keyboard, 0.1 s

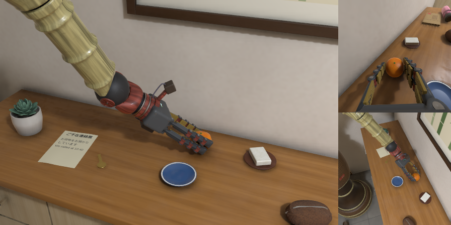R 82 551 765, 77 61 16, 20 0 -98, 57. Camera 583, 0 52 85, 100 0 0

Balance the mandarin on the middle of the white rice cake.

> d10 r15 s9 x4
